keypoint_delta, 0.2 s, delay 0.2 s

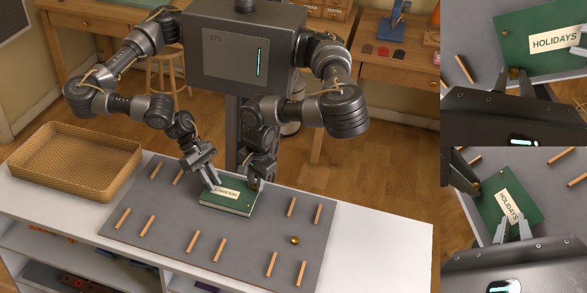R -26 1002 966, 49 76 -43, -66 -1 -75, 20. L 100 1001 959, 0 100 0, -70 0 71, 24. Base. Camera 1053, 0 66 75, 100 1 0

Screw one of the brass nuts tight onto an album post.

R500502500499502501499502500 L499500500538500501462500498
